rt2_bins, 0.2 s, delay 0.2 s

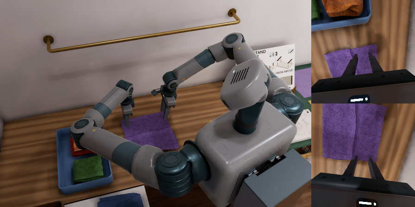R 611 -80 886, 9 8 -99, 96 -28 6, 42. L 673 124 885, 6 1 -100, 96 -28 6, 42. Base. Camera -268 512 2099, 58 -36 -73, -52 -85 0

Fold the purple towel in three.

0 145 123 113 129 136 128 171 144 123 113 130 136 128 171 128 128 128
